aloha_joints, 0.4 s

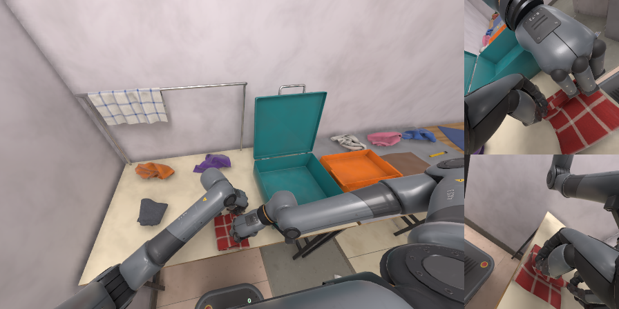R joints 50 77 -98 137 65 -15 -24, 308 -78 62, 0 16 -99, -1 99 16, 0, tips 17 44 122, 24 53 123, 6 55 124, -13 50 121. L joints 22 13 -50 106 38 -83 -26, 411 -73 62, 0 19 -98, -2 98 19, 0, tips 18 -43 121, 24 -56 124, 6 -55 123, -13 -53 121. Torso joints 726. Base. Head -10 45. Camera 130 -14 683, 70 -12 -71, -17 -98 0
[0.382, 0.226, -0.879, 1.843, 0.656, -1.456, -0.456, 0.00, 0.018, -0.043, 0.121, 0.024, -0.056, 0.124, 0.006, -0.055, 0.123, -0.013, -0.053, 0.121, 0.879, 1.346, -1.718, 2.397, 1.141, -0.266, -0.413, 0.00, 0.017, 0.044, 0.122, 0.024, 0.053, 0.123, 0.006, 0.055, 0.124, -0.013, 0.050, 0.121, 0.726, 0.000, 0.000, 0.000, -0.174, 0.786]

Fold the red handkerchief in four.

[0.425, 0.228, -0.955, 1.757, 0.660, -1.368, -0.426, 0.00, 0.019, -0.047, 0.119, 0.024, -0.052, 0.122, 0.006, -0.055, 0.123, -0.013, -0.053, 0.121, 0.894, 1.321, -1.781, 2.327, 1.238, -0.201, -0.540, 0.00, 0.018, 0.051, 0.119, 0.024, 0.049, 0.122, 0.006, 0.052, 0.123, -0.013, 0.050, 0.121, 0.726, 0.000, 0.000, 0.000, -0.173, 0.786]
